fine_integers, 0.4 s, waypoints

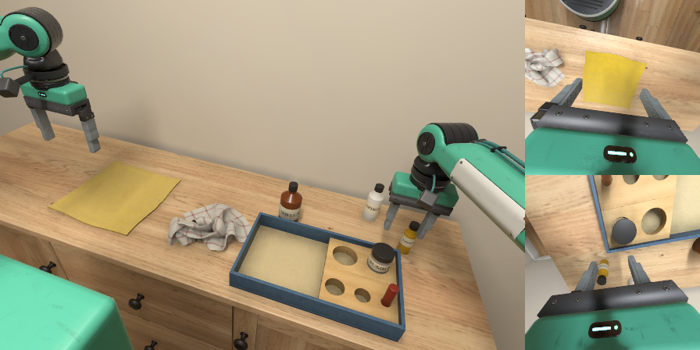R 613 -440 114, 0 1 -100, 0 100 1, 57. L 480 273 226, 0 0 -100, 0 100 0, 110. Base. Camera 71 -267 561, 78 22 -58, 32 -95 7
61250,-43976,11412,8,-31399,-161,5741,48014,27349,22605,7,-31403,0,11000,0,0,0

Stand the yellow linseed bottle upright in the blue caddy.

66323,-47502,11923,18,-31405,-27,5741,48033,27332,22597,5,-31406,8,11000,-1,-3,-1
